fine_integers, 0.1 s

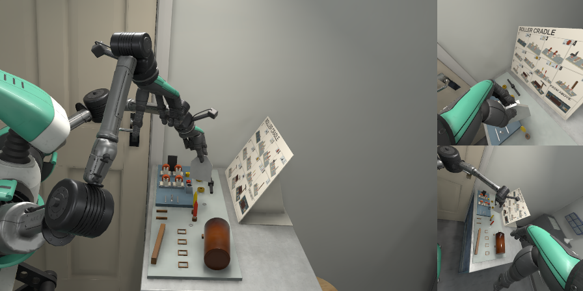R 404 -168 1305, 0 -1 -100, 70 71 -1, 96, tips 15 -12 123, 21 106 124, 4 106 125, -13 107 122, -28 104 102. L 630 198 1066, 28 -11 -95, -38 -92 0, 0, tips 14 -38 124, 23 -52 125, 6 -53 125, -10 -43 56, -22 -42 50. Base. Camera 260 -1162 1648, 28 89 -35, 96 -26 10
40399,-16830,130476,11865,29071,-189,9600,1494,-1206,12306,2111,10565,12424,395,10633,12532,-1254,10668,12163,-2815,10436,10223,63047,19805,106597,29929,-5919,4646,0,1441,-3847,12353,2322,-5181,12540,579,-5302,12487,-975,-4276,5559,-2185,-4174,5046,0,0,0

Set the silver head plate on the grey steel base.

40374,-16885,130494,11863,29061,-186,9600,1492,-1200,12307,2112,10562,12425,393,10631,12533,-1256,10666,12164,-2816,10434,10224,62119,20620,106649,29069,-8428,4381,0,2094,-7890,9904,1802,-2993,11342,417,-3296,11267,-987,-4298,5551,-2147,-4176,5036,0,-4,0
